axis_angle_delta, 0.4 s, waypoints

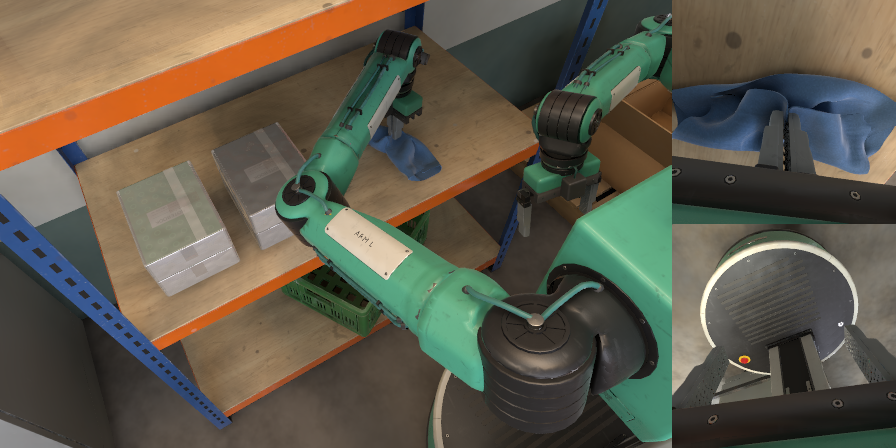R 283 -69 688, -25 -1 -97, -20 -98 7, 110. L 665 19 641, 0 0 -100, -99 -17 0, 3. Camera 5 480 1412, 54 -23 -81, -49 -87 -7

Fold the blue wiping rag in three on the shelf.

right position: 0.0 0.0 0.0; rotation: -0.11 -0.98 -0.18 0.3
left position: 0.0 0.0 0.0; rotation: -0.10 -0.99 -0.12 0.7; gripper: 3.0
